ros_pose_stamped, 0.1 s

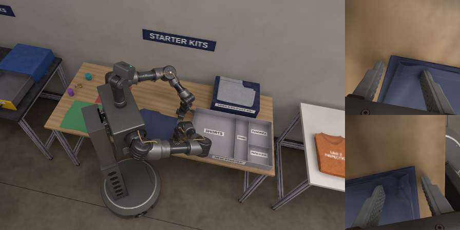R 366 -62 21, -15 15 -98, -57 -82 -3, 56. L 504 135 21, -19 9 -98, -56 -83 3, 56. Base. Camera -67 -870 1681, 27 52 -81, 92 -40 5
right_pose: {position: {x: 0.3662, y: -0.0618, z: 0.0209}, orientation: {x: -0.949, y: 0.295, z: 0.096, w: 0.048}}
right_gripper: {position: 0.0556}
left_pose: {position: {x: 0.5039, y: 0.1346, z: 0.0211}, orientation: {x: -0.950, y: 0.292, z: 0.105, w: 0.016}}
left_gripper: {position: 0.0557}
base: {forward: 0.0000, left: 0.0000, turn_left: 0.000}

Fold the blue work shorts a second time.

right_pose: {position: {x: 0.3660, y: -0.0609, z: 0.0185}, orientation: {x: -0.950, y: 0.295, z: 0.096, w: 0.048}}
left_pose: {position: {x: 0.5031, y: 0.1348, z: 0.0171}, orientation: {x: -0.950, y: 0.292, z: 0.105, w: 0.015}}
